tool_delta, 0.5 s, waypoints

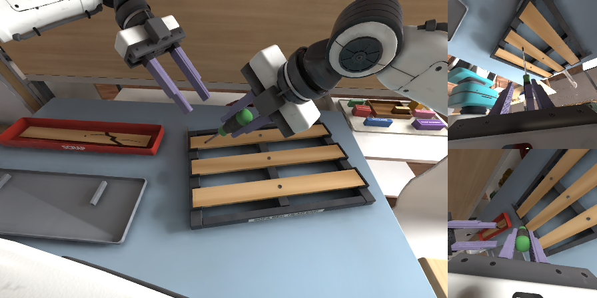R 19 278 318, -49 79 38, 57 61 -55, 29. L -62 246 358, 57 71 -42, 59 0 81, 49. Base. Head 16 48. Camera 498, 0 75 66, 100 0 0

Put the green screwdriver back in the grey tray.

R486497506509499488471 L500500500500500500500 B500500500
